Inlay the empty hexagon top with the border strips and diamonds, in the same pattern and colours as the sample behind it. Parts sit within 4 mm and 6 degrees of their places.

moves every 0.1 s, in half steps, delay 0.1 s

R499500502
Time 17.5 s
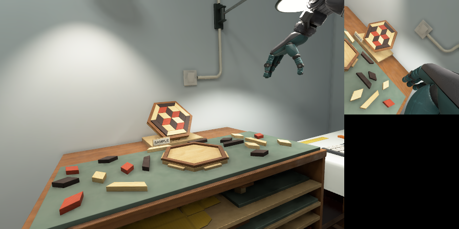C508 R600492412500600500444500583093t515490622i521603619m504605623r487605619l472601598e622451369

Rm500499500
Ri498500500m500485501r500493502l500498501
Ri496500500m500461494r500464501l501481507
Ri495500500m501442477r501441485l504457503
Rm502447465r503437465l509439482
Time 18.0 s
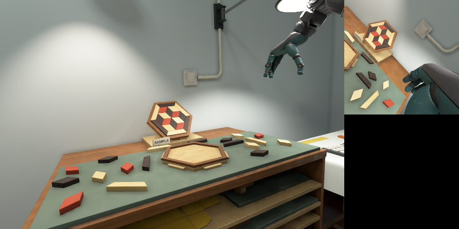C508 R600491412500600500444500583092t515490622i520603619m504590624r487596622l472597601e622451369

Rm502468470r505459461l509450468
Ri499500500r503483470
Rm501497493r501497490l503491483
Rm500499497r500499493l502498494
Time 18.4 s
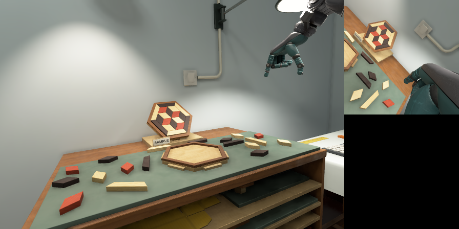C508 R600491412500600500444500583065t515490622i516603619m506537590r491533585l480535578e622451369

R497508501t500504500i500497501l501499497
R496522500t500507500i500494502l501500498
R493540501500502500500t500510500i499491503
R490558503502504501500t500511500i499490503
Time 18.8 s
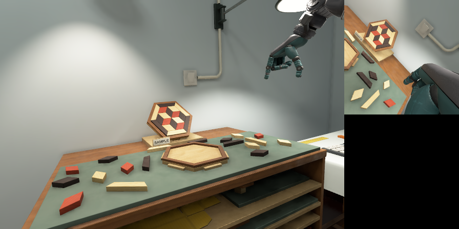C508 R600493412500600500444500583060t515493622i516601619m506537587r491532579l482532571e621452369

R487574506502506501500t500512500i499489502
R483586504502508501500t500512500i500489502
R479592504504508501500t500510500i500489501
R474592505503508503500t500507500i500490501
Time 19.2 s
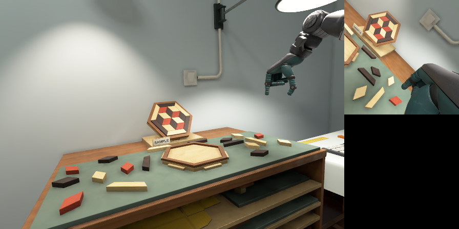C508 R597511413500600501448499585038t515509622i515586623m506536587r491532578l482532570e619465367

R463582507503510503500t500506500
R449564510504510501500i500495500
R441540509502508501500t500505500i500499500
R444518510502506501500t500499500i500501500
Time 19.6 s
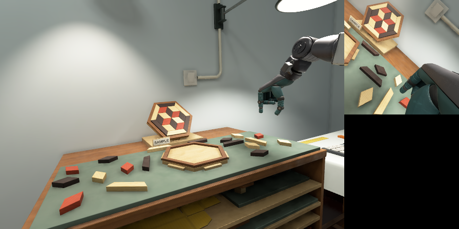C508 R588526414498600503454496589026t515516622i515577623m506536587r491532578l482532570e612481366

R458504507502504501500t500501500i500499500
R474502505502504501500t500501500i500500499
R490502503t500503500i500501500
Ri500499500
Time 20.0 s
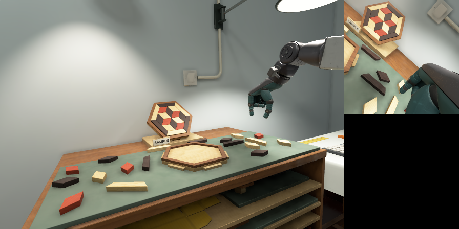C508 R580528415498600504457496590024t515517622i515577623m506536587r491532578l482532570e604483367

Rt500503499i500494500
Rt501511497i501484498m500499497r500499496l501499498
Rt499500500i500502500m501500500r500499500l500500501
Rt500499500i500503500m500500501l500500501 B503502500
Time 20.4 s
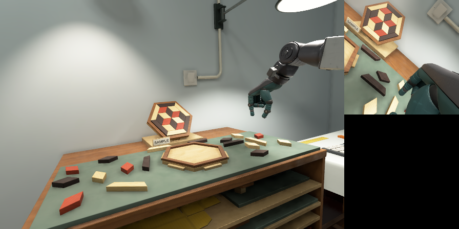C508 R580528415498600504457495590013t516524621i516569622m506536585r491531577l482532569e603483366

Rt499494501i499508500r500500501 B511509500
Ri499502500 B522518500
B533525500
R493502501 B541531500
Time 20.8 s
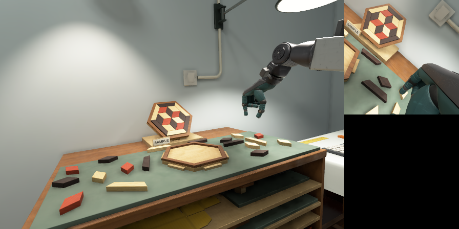C508 R575528417497600504457495590021t515519622i515575623m506536587r491531578l481532571e598483368

B546536500
B548538500
B548537500
B545535500
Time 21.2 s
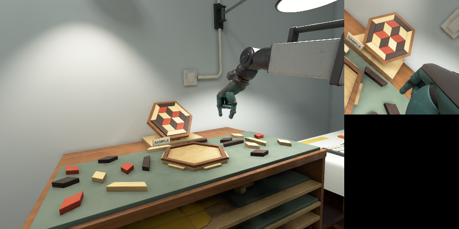C508 R552528424498600504457495590022t515519622i515576623m506536587r491531578l481532571e575483376

B538530500
B529523500
B519515500
hold
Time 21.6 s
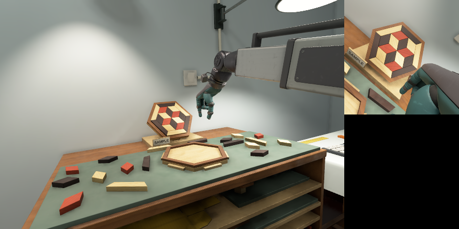C508 R531528431498600504457496590022t515519622i515576623m506536587r491531578l481532571e556483382

hold
hold
hold
hold
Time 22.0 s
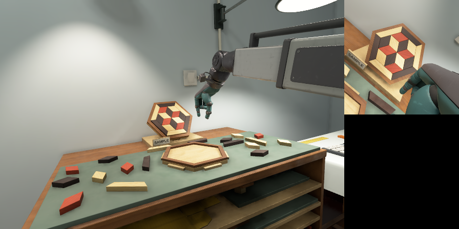C508 R530528431498600504457495590022t515519622i515576623m506536587r491531578l481532571e553483383

hold
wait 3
R499502502e501498498
Re500498500
Re498496499
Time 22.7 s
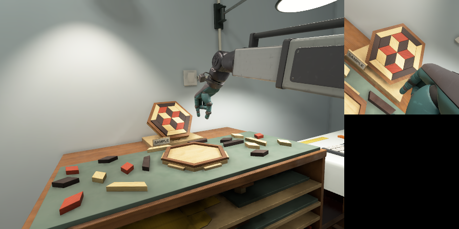C508 R530528431498600504457495590022t515519622i515576623m506536587r491531578l481532571e553483383

Re498496499
R500502500e501496498
Re501496498
Re501494498
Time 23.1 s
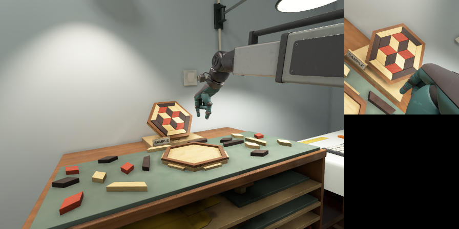C508 R530528431498600504457495590022t515519622i515576623m506536587r491531578l481532571e553482382

Re500494500
Re500494500
Re500494500
R499500502e500496500
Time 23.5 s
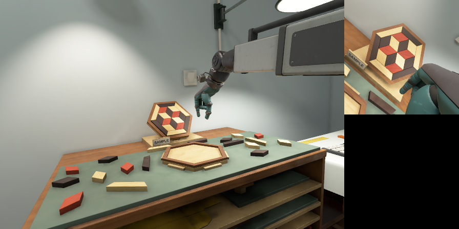C508 R530528431498600504457495590022t515519622i515576623m506536587r491531578l481532571e553481382

Re500496500
Re500496500
hold
hold
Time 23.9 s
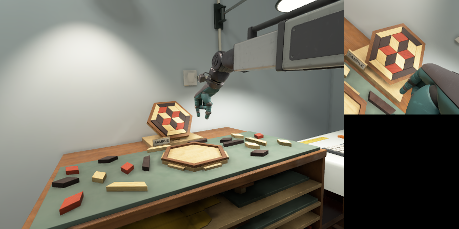C508 R530528431498600504457495590022t515519622i515576623m506536587r491531578l481532571e553480382

hold
hold
hold
R498510506
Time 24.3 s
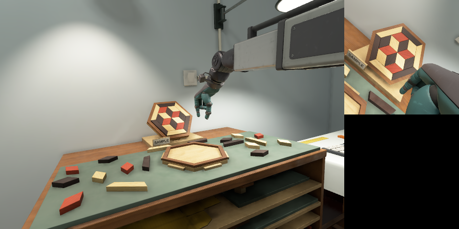C508 R530528431498600504457495590022t515519622i515576623m506536587r491531578l481532571e553480382

R496524509
R494542515
R492556520
R490568526
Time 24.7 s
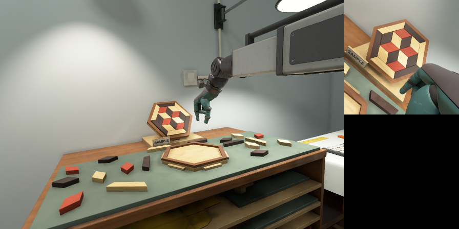C508 R529534434498600504457495590022t515519622i515576623m506536587r491531578l481532571e553484384

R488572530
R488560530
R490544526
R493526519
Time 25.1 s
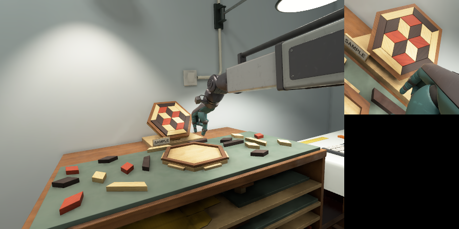C508 R527548439498600504457496590022t515519622i515576623m506536587r491531578l481532571e550495390

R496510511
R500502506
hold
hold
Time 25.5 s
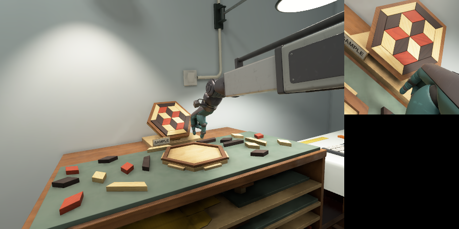C508 R526550442498600504457495590022t515519622i515576623m506536587r491531578l481532571e549499393

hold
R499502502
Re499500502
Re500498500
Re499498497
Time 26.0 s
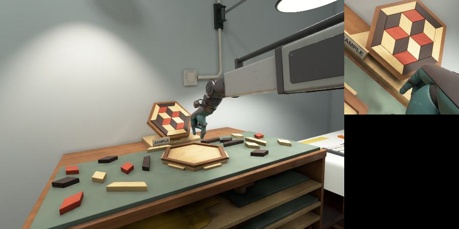C508 R526551442498600504457495590022t515519622i515576623m506536587r491531578l481532571e549499393

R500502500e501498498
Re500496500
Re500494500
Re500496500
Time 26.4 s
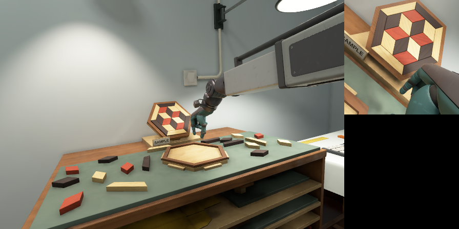C508 R526550442498600504457495590022t515519622i515576623m506536587r491531578l481532571e549498393

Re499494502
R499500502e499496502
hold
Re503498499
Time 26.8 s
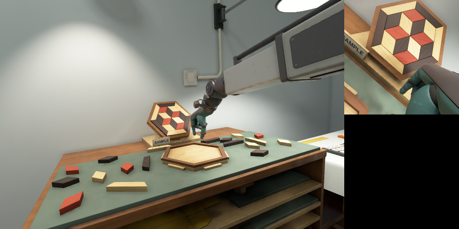C508 R526551442498600504457495590022t515519622i515576623m506536587r491531578l481532571e549497393

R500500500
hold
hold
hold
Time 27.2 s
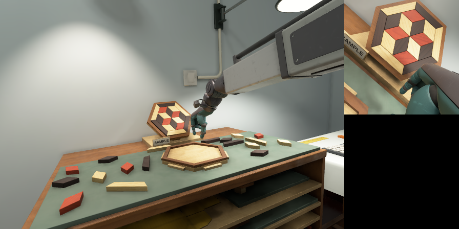C508 R526551442498600504457495590022t515519622i515576623m506536587r491531578l481532571e549496393

R495490496500502500500
R487484488500508500500
R473484472500522500500
R459490458500538500500
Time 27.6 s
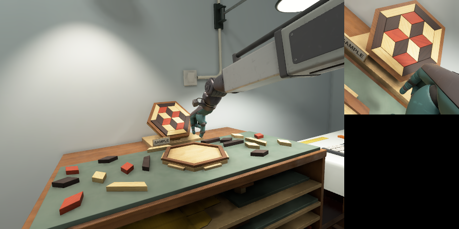C508 R525549440498600504459495591022t515519622i515576623m506536587r491531578l481532571e548495391

R444494445500554500500
R436498440500564500500
R435500437500568500500
R435500437501570498500
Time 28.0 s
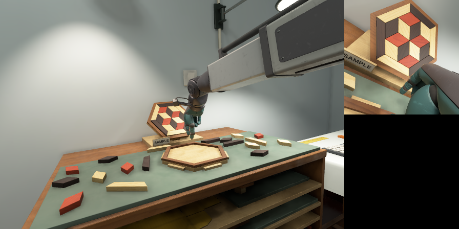C508 R515547430499600505494495600022t515519622i515576623m506536587r491531578l482532571e531494378

R435498437499570497500
R433498437499570497500
R434500435498570499500
R434502435498570499500
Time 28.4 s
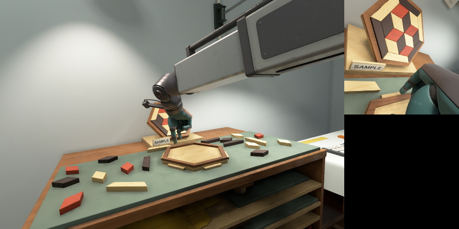C508 R501547416502600505543495590022t515519622i515576623m506536587r491531578l482532571e506494368

R435502437498570499500
R435502437496570499500
R435502437496570499500
R438504441496568499500
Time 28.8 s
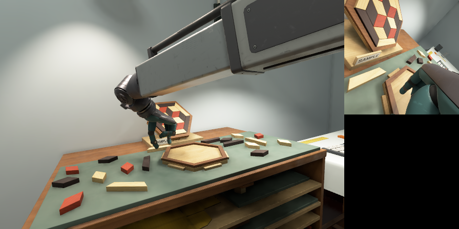C508 R488547403504600504582495558022t515519622i515576623m506536587r491531578l482532571e482494365

R450510452496560499500
R465514464496550499500
R477512478496534500500
R489508489496520500500
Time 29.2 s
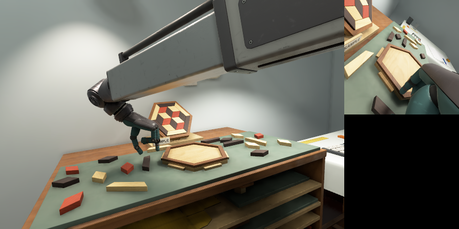C508 R477549392506600502598494518022t515519622i515576623m506536587r491531578l482532571e466496367

R497506497
hold
hold
hold
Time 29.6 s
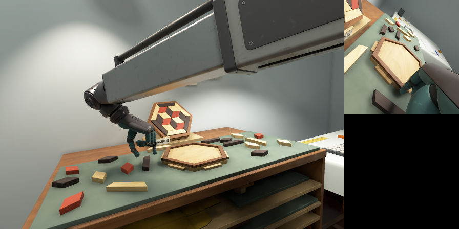C508 R475550390506600500599494509022t515519622i515576623m506536587r491531578l482532571e463497368

hold
hold
R501500503
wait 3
R503516497502502501500
R505530493
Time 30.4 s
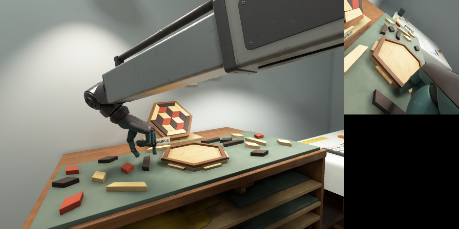C508 R475550390506600500599494509022t515519622i515576623m506536587r491531578l482532571e463497368

R502532494
R501524498
R502518501
R502514501
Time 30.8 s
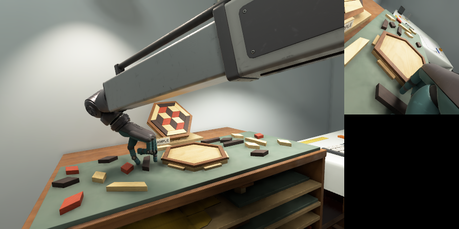C508 R476556389506600501600494508022t515519622i515576623m506536587r491531578l482532571e464502367

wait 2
Rt500500501
hold
Rt500501501i500497500
R501504503t500504501i500493500
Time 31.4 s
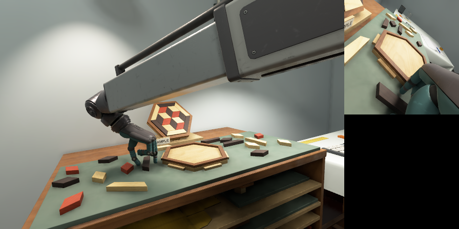C508 R476557389505600501600495508022t515519622i515576623m506536587r491531578l482532571e464503367

R500502504t500508500i501490499
Rt500511500i501489499
Rt500513500i500494500
Rt501513499i501494499
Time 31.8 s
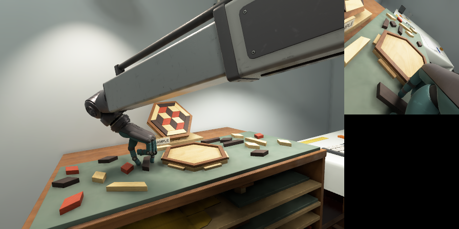C508 R475557389505600501600495508013t514522623i516565622m506536587r491531578l482532571e464502367

Rt501506499i500501500
Rt501508497i500497499m500499498r500500498l501500499
Rt502511496i501493499m500498496r500499496l502499496
Rt501514496i501490498
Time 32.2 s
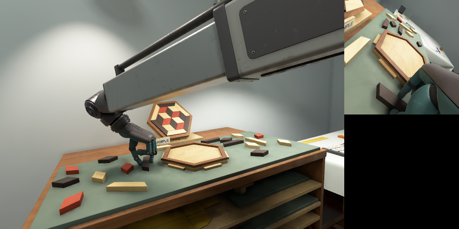C508 R475557389505600501600495508006t515529622i516563622m506536586r491531578l482532570e464503367

R502500501t501511497m500498496r500499496l502499496
R502492501500496500500t501512497i501489498m501498496r500499496l502500496
R503480503500492500500m501498496r500499496l501499496
R508462507500478500500m500499496r500499496l501499496
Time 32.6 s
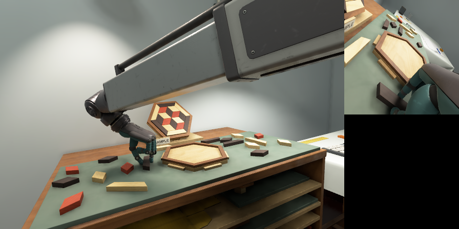C508 R476557389505600501599495509003t515530622i516562622m506534582r492530574l483531565e464502367

R514452512500464500500m500499496r500499496l501499496
R519464516500448500500m500499496r500499496
R524482520500438500500t501513496m500499496r500499496
R534492529502434501500m500499496r500499496l500501499
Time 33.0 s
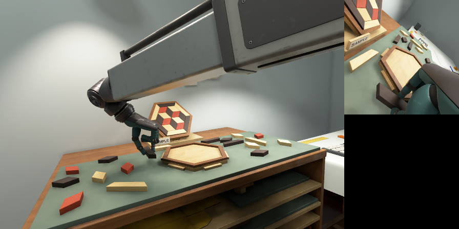C508 R478548392505600502592495539002t515530622i516561622m507532577r492529569l484530560e469495362

R545496539502432501500
R551498544502432501500m500500497r500500496l500501499
R551498546502432501500
R551500546502432501500
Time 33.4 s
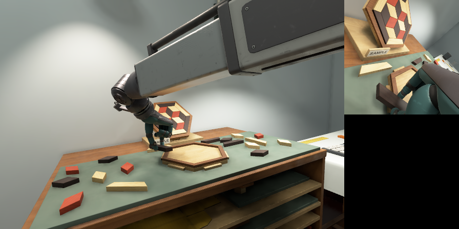C508 R486547399504600503568495574001t514530622i516561622m507531573r492528567l483530558e486494357

R552500547502432501500m500501498r500500497l500500499
R553500545502432501500
R552500547502432501500
R551504546501432503500
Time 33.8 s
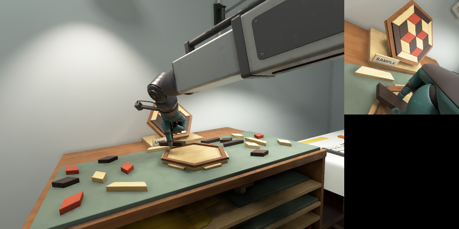C508 R497547408502600504524495597002t514530622i516561622m507532571r492528565l483531556e508493359

R548506543501434503500
R540508535502442501500
R529508529502452501500
R519508518501468503500
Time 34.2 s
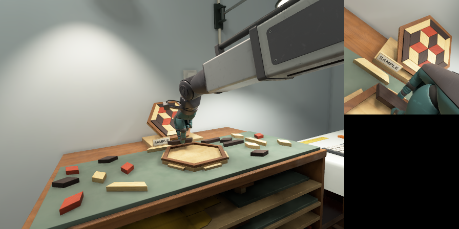C508 R507549417499600505473495596002t514530622i516561622m507533571r492528564l483531556e528494367

R511506511499480502500
hold
hold
hold
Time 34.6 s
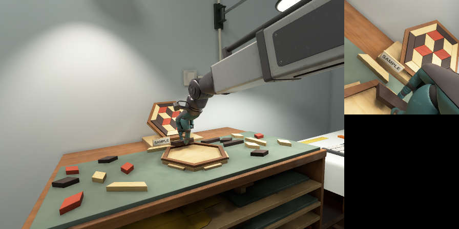C508 R508549419498600504461495592002t514530622i516561622m507533571r492528564l483531556e534495371

hold
hold
R500502500
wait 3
R501506503500504500500
R501512503500508500500
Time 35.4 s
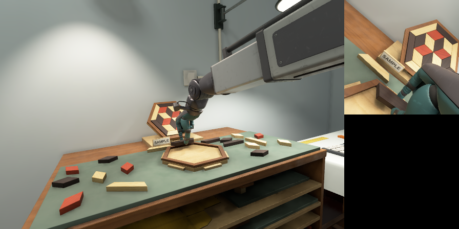C508 R508550419498600504462495592002t514530622i516561622m507533571r492528564l483531556e534495371

R501516503t502512496m500500499r500501498
R499516502
R498512506500502500500
R496504511
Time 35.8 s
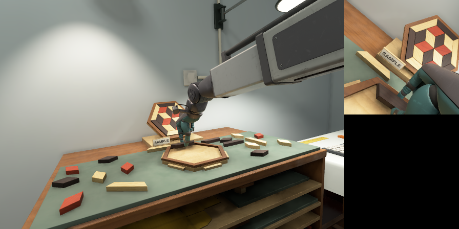C508 R509553419498600505465495594002t515530622i516561622m507533570r492529564l483531556e533498371

R496502509500500500500
hold
hold
R502502501t502510497i501494498
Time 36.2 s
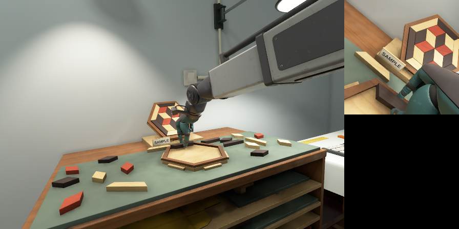C508 R508553420498600505465495594003t515529622i516561622m507533570r492529564l483531556e533498372

R503502499t500503499i500498499r500500499
Rt500499500i500499500r500500501
Ri500499500r499500500
Rt500499500i500500501r500500499
